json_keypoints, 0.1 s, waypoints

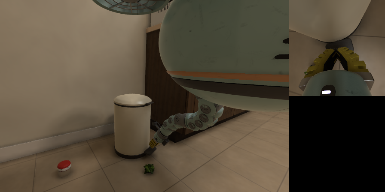R 490 210 90, 21 51 -83, 86 -50 -9, 0. Camera -290 150 557, 97 16 -20, 16 -99 3
{"arm": {"points": [464.4, 148.8, 190.1, 481.3, 215.4, 91.2, 498.5, 205.3, 89.4]}}

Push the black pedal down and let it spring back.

{"arm": {"points": [464.6, 159.1, 179.5, 481.8, 226.5, 81.1, 499.7, 216.6, 79.6]}}
